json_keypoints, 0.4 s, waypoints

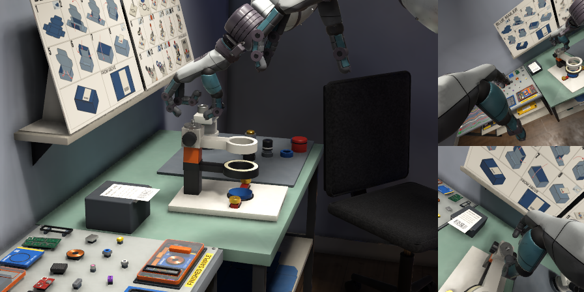R 865 73 210, 5 0 -100, 100 0 5, 33, tips 23 21 137, 24 95 139, 9 54 92. L 567 445 426, 0 0 -100, -100 0 0, 119, tips 22 14 152, 30 -130 154, 6 -130 154. Base. Camera 436 1715 662, 21 -93 -30, -98 -22 1
{"right": {"points": [859.2, 72.9, 330.0, 838.4, 73.1, 208.9, 891.2, 73.2, 211.4], "thumb": [23.2, 21.4, 137.2], "index": [23.8, 95.1, 139.0], "middle": [8.5, 54.3, 92.3]}, "left": {"points": [566.9, 444.9, 546.0, 497.6, 444.7, 425.9, 636.6, 444.5, 426.1], "thumb": [21.5, 13.6, 151.9], "index": [29.9, -129.6, 153.6], "middle": [5.8, -130.1, 154.5]}, "base": [0.0, 0.0, 0.000]}

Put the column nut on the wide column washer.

{"right": {"points": [859.0, 72.9, 330.1, 818.6, 73.1, 208.1, 910.5, 73.4, 212.4], "thumb": [23.7, -6.8, 153.1], "index": [21.9, 123.8, 154.5], "middle": [8.5, 54.3, 92.5]}, "left": {"points": [566.7, 444.9, 546.2, 497.4, 444.7, 426.1, 636.4, 444.5, 426.3]}}
